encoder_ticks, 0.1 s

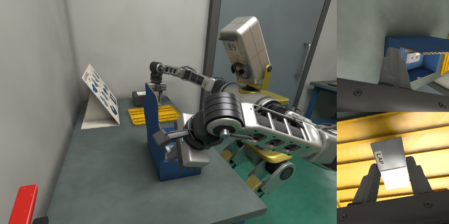R joints 109 74 -92 104 -81 104 -64, 395 -371 872, 0 0 -100, -99 -10 0, 40. L joints 114 57 -94 66 128 -89 9, 527 319 979, 21 -58 -79, -16 -81 56, 0. Torso joints 219. Base. Camera 661 690 1269, -29 -87 -39, -95 30 3
3285,2885,1005,3237,1130,3234,1322,40,3343,2698,977,2794,3505,1032,2155,0,219,0,0,2048

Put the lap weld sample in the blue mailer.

3328,2802,992,3245,1179,3238,1428,36,3344,2698,977,2793,3505,1030,2156,0,218,0,0,2048
